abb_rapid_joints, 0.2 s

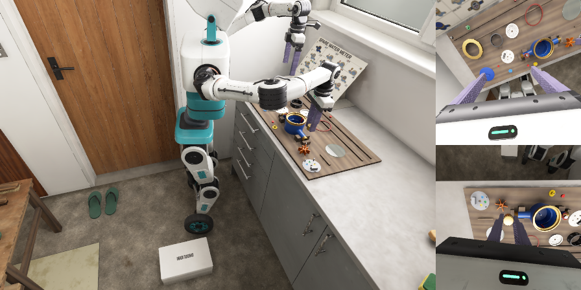R joints 115 47 -111 90 -74 88 -148, 500 -280 1048, 0 0 -100, -12 99 0, 26. L joints 117 13 -88 77 -66 103 -112, 450 29 1181, 0 0 -100, 0 -100 0, 128. Torso joints 399. Base. Camera 59 -1134 1719, 3 74 -67, 100 -3 2
T_ROB_R: MoveAbsJ [114.9,47.4,-110.8,90.3,-73.5,88.0,-147.6], vmax, fine, tool0;
T_ROB_R: g_MoveTo 26.3;
T_ROB_L: MoveAbsJ [117.1,12.9,-88.0,77.1,-65.6,103.1,-112.3], vmax, fine, tool0;
T_ROB_L: g_MoveTo 128.0;
Set_torso [399.4];
Set_base [0.0,0.0,0.0];

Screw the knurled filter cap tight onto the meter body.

T_ROB_R: MoveAbsJ [114.9,47.4,-110.8,90.3,-73.5,88.1,-147.6], vmax, fine, tool0;
T_ROB_R: g_MoveTo 19.9;
T_ROB_L: MoveAbsJ [117.0,12.9,-88.0,77.2,-65.6,103.1,-112.3], vmax, fine, tool0;
Set_base [0.0,0.0,0.1];
